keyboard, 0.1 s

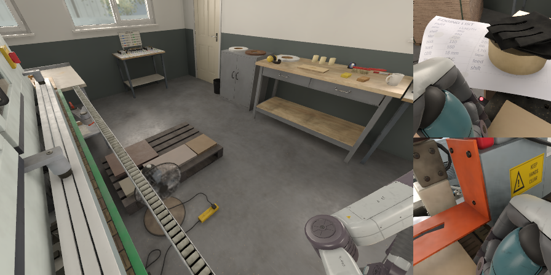R 195 601 -318, -9 75 -65, -99 2 16, 0, tips 30 55 100, 26 57 153, 9 54 93. L 501 600 -682, -47 88 12, -3 -15 99, 0, tips 30 -54 100, 26 -56 152, 9 -55 93. Base. Camera 1518, -1 61 79, 100 2 0

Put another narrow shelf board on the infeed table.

R> a3 w3 L> d8 r6 s6
